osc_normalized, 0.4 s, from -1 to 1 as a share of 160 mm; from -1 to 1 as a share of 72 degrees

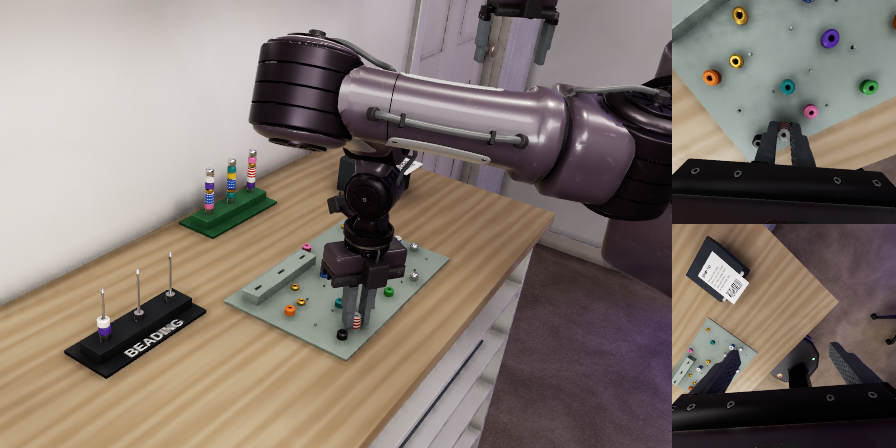R 555 -230 1209, 0 0 -100, -43 -90 0, 110. L 395 224 904, 0 0 -100, -26 -97 0, 15. Base. Camera -205 831 1509, 65 -59 -47, -62 -77 11

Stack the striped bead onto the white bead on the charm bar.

[0.000, 0.000, 0.000, 0.000, 0.000, 0.000, -1.00, 0.007, 0.009, 0.103, 0.000, 0.000, 0.000, 1.00, 0.000, 0.000, 0.000]
